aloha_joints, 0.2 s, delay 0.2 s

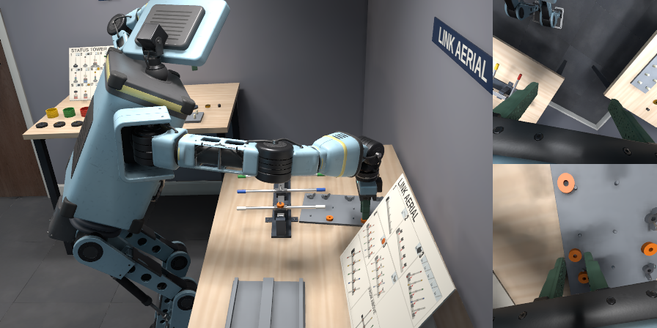R joints 115 35 -97 53 92 -79 38, 657 -359 802, 0 -1 -100, 36 93 0, 30. L joints 43 116 25 126 135 -103 44, 289 356 1136, 0 0 -100, 0 100 0, 110. Torso joints 365. Base. Camera 37 -1468 1628, 21 86 -46, 96 -27 -7
[0.757, 2.031, 0.438, 2.193, 2.352, -1.790, 0.764, 1.00, 2.005, 0.615, -1.696, 0.919, 1.614, -1.382, 0.668, 0.27, 0.365, 0.000, 0.000, 0.000]

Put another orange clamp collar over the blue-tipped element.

[0.758, 2.032, 0.439, 2.191, 2.354, -1.792, 0.764, 1.00, 1.994, 0.603, -1.740, 0.902, 1.638, -1.336, 0.663, 0.27, 0.364, 0.000, 0.000, 0.000]
